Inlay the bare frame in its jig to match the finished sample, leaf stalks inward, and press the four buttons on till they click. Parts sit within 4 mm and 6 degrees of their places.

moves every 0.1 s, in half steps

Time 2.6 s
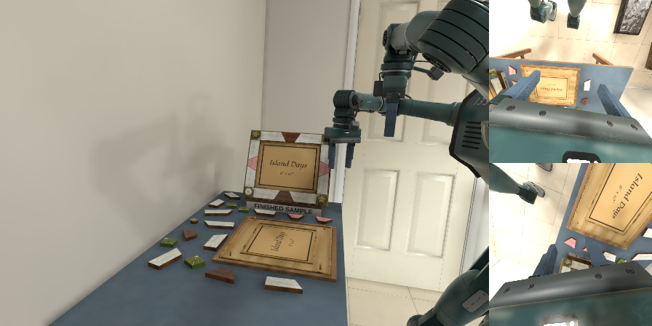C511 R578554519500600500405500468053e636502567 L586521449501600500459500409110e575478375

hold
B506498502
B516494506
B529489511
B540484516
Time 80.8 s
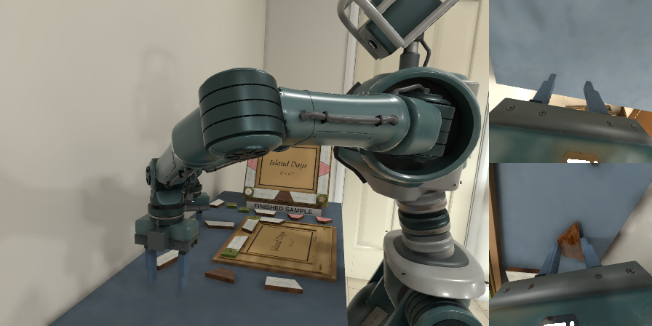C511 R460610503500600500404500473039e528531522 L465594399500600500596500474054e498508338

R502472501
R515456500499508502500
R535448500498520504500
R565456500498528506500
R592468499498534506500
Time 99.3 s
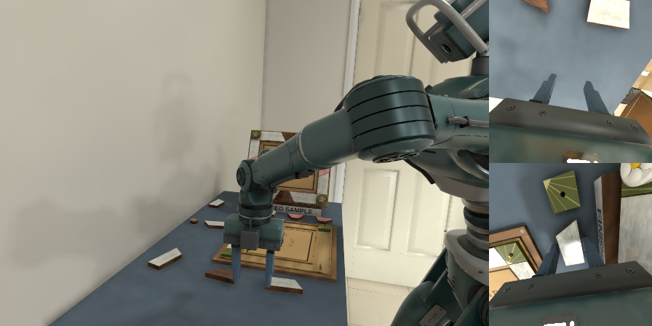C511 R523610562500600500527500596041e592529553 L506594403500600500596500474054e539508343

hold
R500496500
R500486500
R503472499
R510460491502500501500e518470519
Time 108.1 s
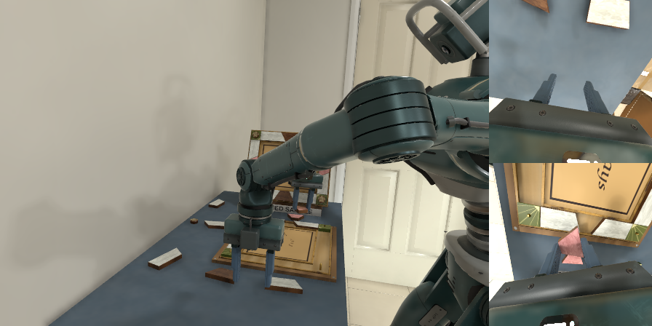C511 R552596536492600499401492486039e620516568 L506594403500600500596500474054e539508342

R466504483498416504500
R467506481498416504500e463496490
R469510482498416504500e464502489
R470512485498418504500e466508488
R477520488499424502500e466506488
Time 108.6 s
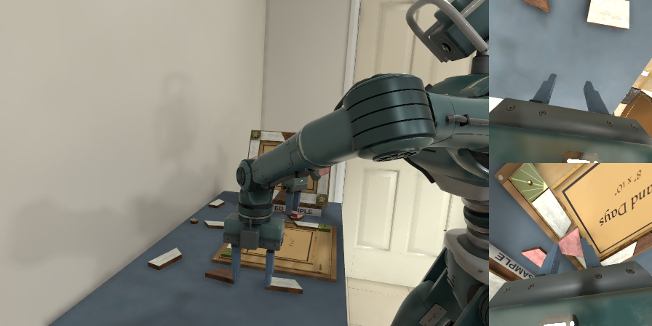C511 R543598531494599491441489420039e611517565 L506594403500600500596500474054e539507343

R484522491499436502500e472512488
R492518494499456502500e485510494
R496514498499476502500
R498508499500490500500
hold
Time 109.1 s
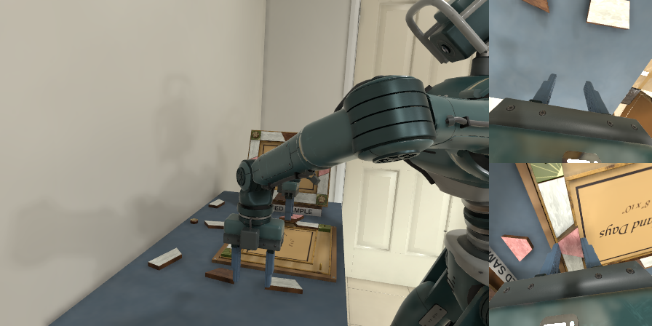C511 R541603529497599488473488404039e606519563 L506594403500600500596500474054e539508343

R502500501500500500500
hold
R500502500
R500508500
R500514500
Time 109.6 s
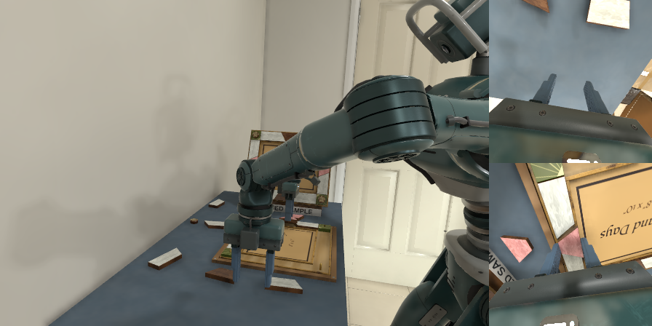C511 R541604529497599488473488404039e606520563 L506594403500600500596500474054e539508343

R500516500
R500516500500498500500
R500510504
R501504507503500499500
R502502505510500498500
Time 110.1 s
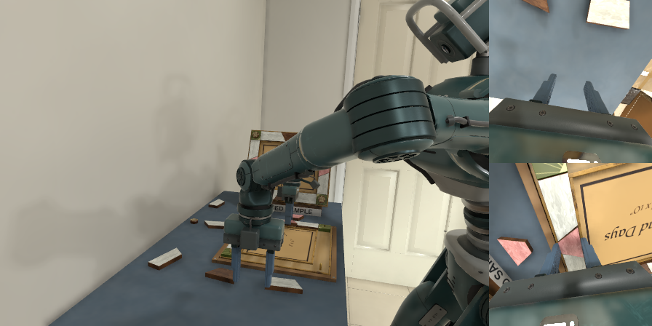C511 R541606530497599490474489404039e605521563 L506594403500600500596500474054e539508343

R500504500517500496500
R500504500515500496500
R500504500511500496500
R500502500507500499500
hold
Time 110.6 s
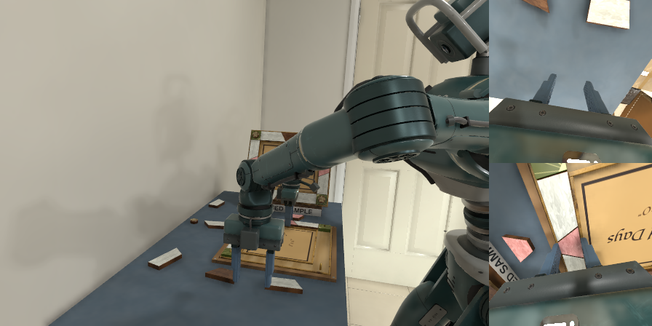C511 R541607530500600501473501404039e601521561 L506594403500600500596500474054e539508343

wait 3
R502502501
hold
hold
R502502501500500500510
R502502501500500500509
hold
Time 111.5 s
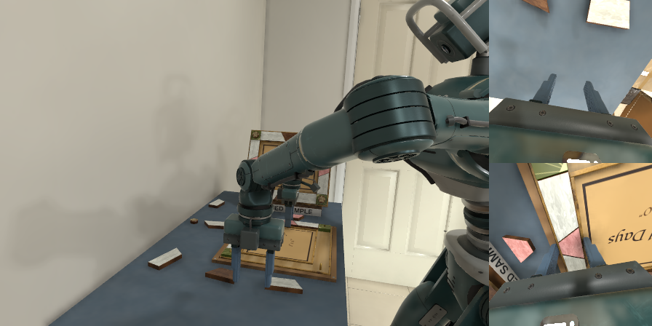C511 R541608530500600501473500404048e602521561 L506594403500600500596500474054e539508343

hold
R501494498
R501480498
R497468503500510500500
R497466507500528500500
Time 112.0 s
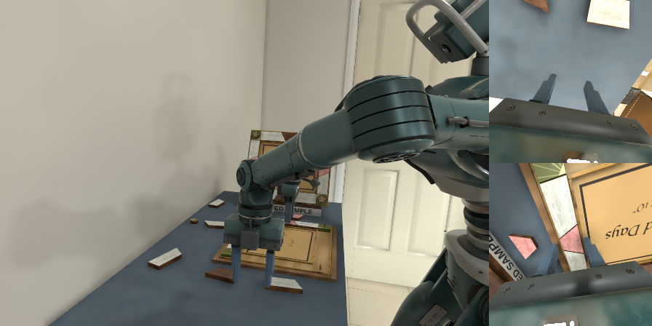C511 R541603530500600501468500405048e602519561 L506594403500600500596500474054e539508343

R492466518498548499506
R488464534498568499500
R484470543500574500500
R483480545500568500500
R485488539500552500500e502492501
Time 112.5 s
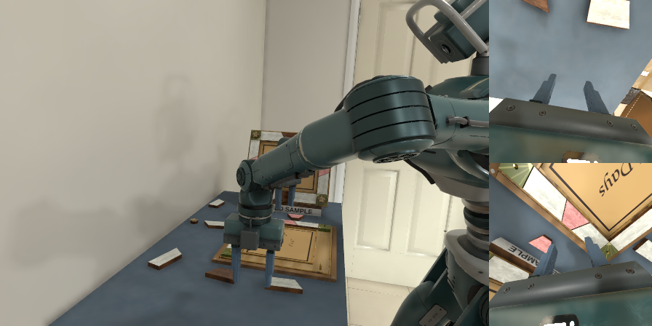C511 R538595540500600500420500440054e605517563 L506594403500600500596500474054e539508343

R489492530500532500500e500492500
R495496517500516500500e500496500
R497500507
hold
R500500500
hold
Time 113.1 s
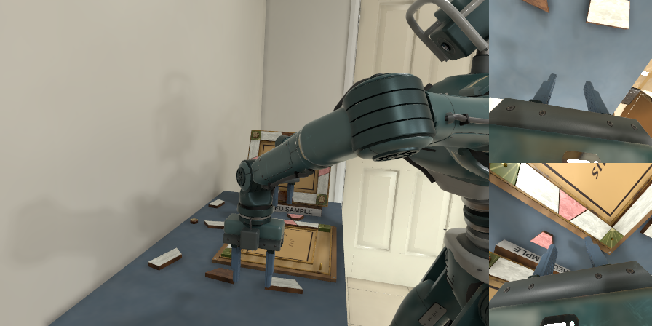C511 R536594543500600500414500449054e605516563 L506594403500600500596500474054e539507343

B505502500
B516506500
B531511500
B542514500
B544515500
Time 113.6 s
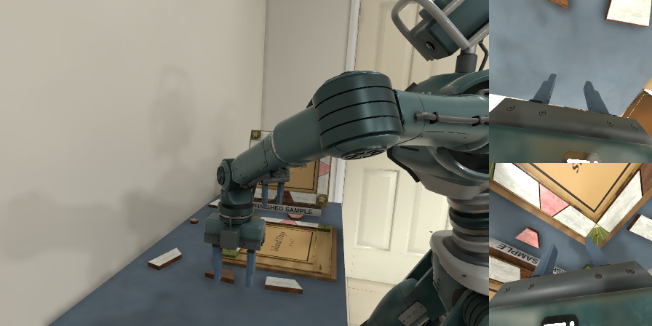C511 R524594543500600500414500449054e593516562 L494594402500600500596500474054e527507342

B537513500
B523508500
hold
hold
hold
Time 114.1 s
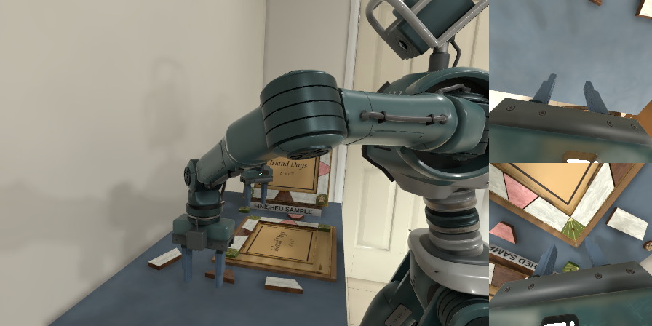C511 R513594542500600500414500449054e581516561 L482594401500600500596500474054e515507341

hold
hold
hold
hold
R491502526500520500500
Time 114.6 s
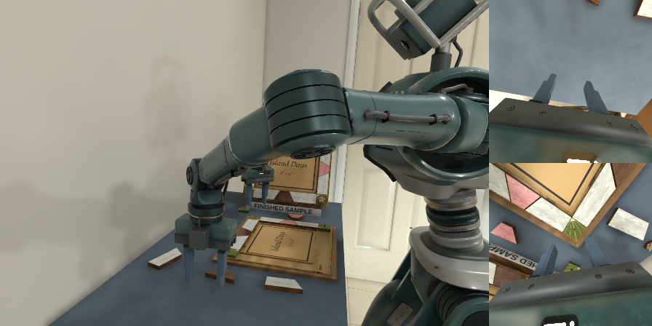C511 R513594542500600500414500449054e581516561 L483594401500600500596500474054e516507341

R481506555500540500500
R470512579500560500500
R467516590500574500500
R469522587500574500500
R472528575502562501500
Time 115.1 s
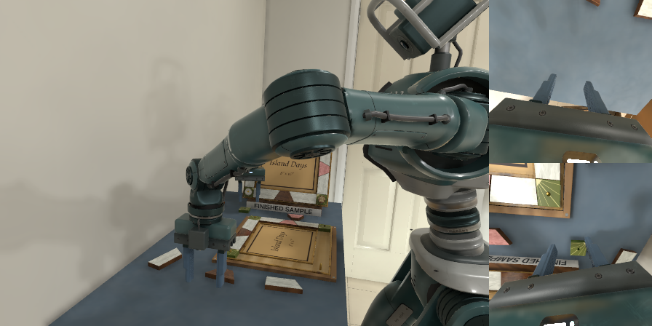C511 R506598562500600499400500503054e577519558 L483594401500600500596500474054e516507341

R482532551502542501500
R490530528502524501500
R495518511500510500500
hold
R500502500
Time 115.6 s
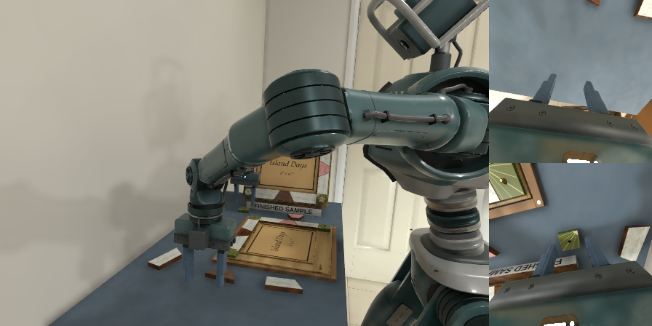C511 R503604570500600499403500525054e572523555 L483594401500600500596500474054e516507341

hold
hold
hold
R502510501
R504520502502500501500
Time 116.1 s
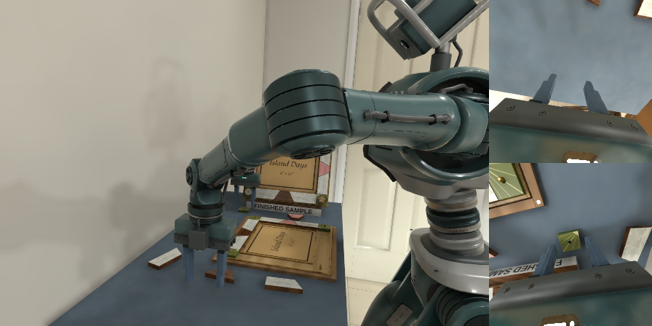C511 R504606570500600500403500525054e572524555 L483594401500600500596500474054e516507341

R503522499
R501518498
R498512499
R498508499500500500476
hold
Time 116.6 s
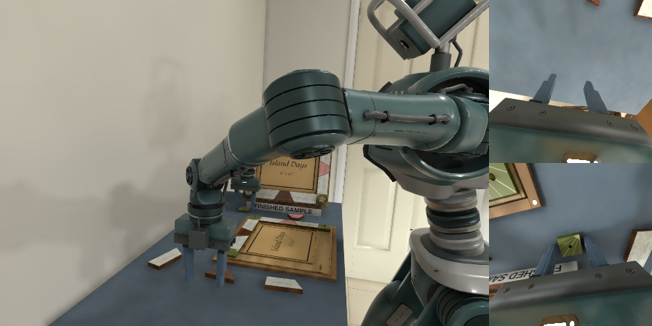C511 R504609569500600500403500525047e571526554 L483594401500600500596500474054e516507341

hold
hold
hold
hold
R500496500
R500486500
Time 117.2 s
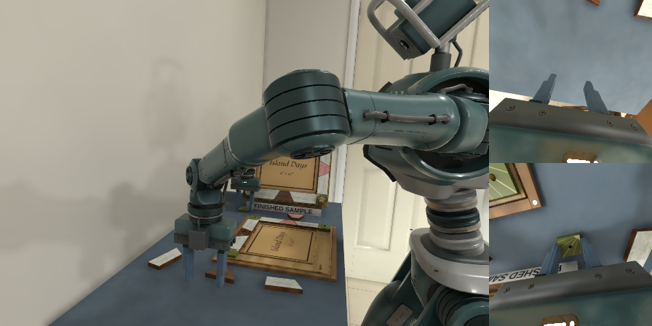C511 R504609569500600501403500525039e571526554 L483594401500600500596500474054e516507341

R501474498
R509464480500510500500
R519458456497522501500
R533462425497532501500
R542472398497540501500e540470524
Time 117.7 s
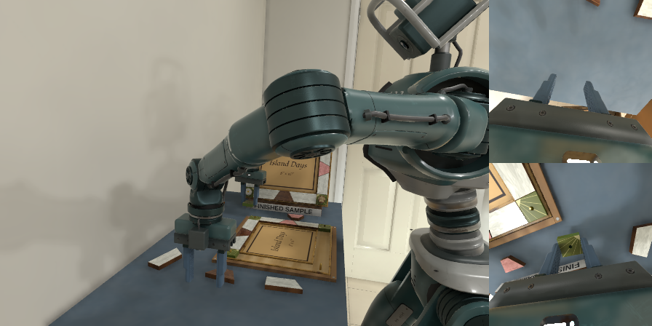C511 R509599557499600500409499542039e579520559 L483594401500600500596500474054e516507341

R547480387498544499500
R548486384497544501500
R548490384497544501500
R546492385499544502500
R546494385500544500500
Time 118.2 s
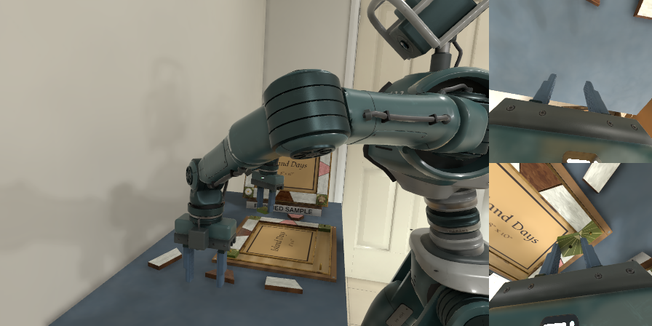C511 R521595526497600501434497575039e584516562 L483594401500600500596500474054e516507341

R548496384498546499500
R548496385497546501500e466506483
R548496385500544500500
R547496387500544500500
R547500387500546500500
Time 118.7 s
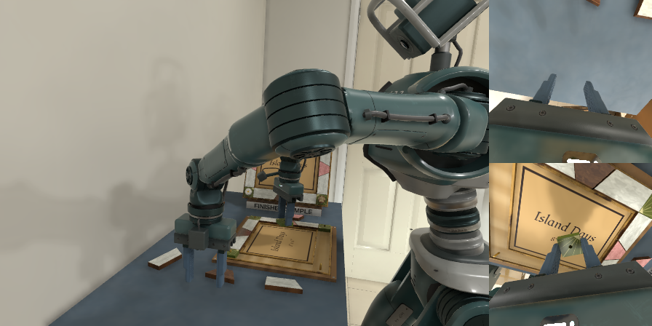C511 R534595494496600503470496595039e573520557 L483594401500600500596500474054e516507341

R547502387500546500500
R547502387502544501500
R547504387502544501500e425538422
R546508389500544500500e430540411
R541512400499540502500
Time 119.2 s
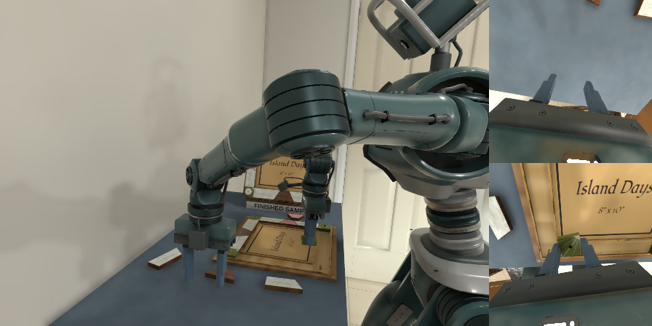C511 R546596463497600505511495599039e554530537 L483594401500600500596500474054e516507341

R536516413499536502500
R525522437500524500500
R515524461500512500500
R507516483500506500500
hold
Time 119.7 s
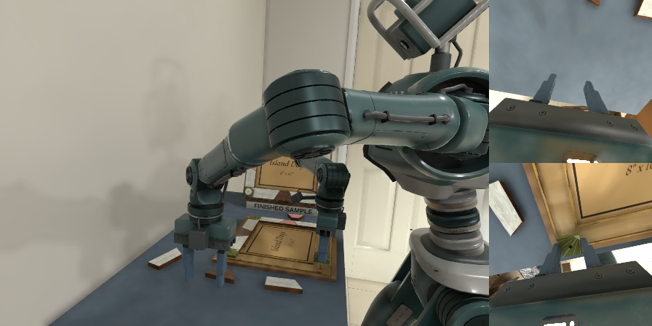C511 R551601451497600506526495596039e548539522 L483594401500600500596500474054e516507341

R500500500
hold
hold
R496500498
R495504496502502501500
R497512497
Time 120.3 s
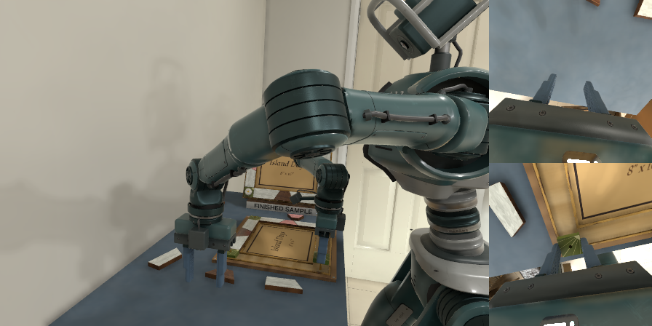C511 R551602450497600507527494596039e548540521 L483594401500600500596500474054e516507341

R501520498
R500522500
R499520502
R500516500
R500510500
